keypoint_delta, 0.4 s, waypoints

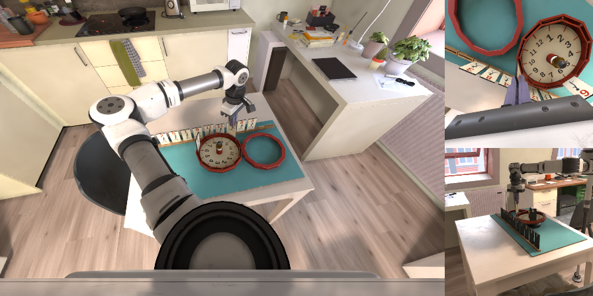R 45 507 500, 0 100 0, -60 0 -80, 3. Base. Head 0 54. Camera 1422, 0 81 59, 100 0 0

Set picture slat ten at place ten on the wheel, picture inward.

R500502500497500496503500504 B500500500
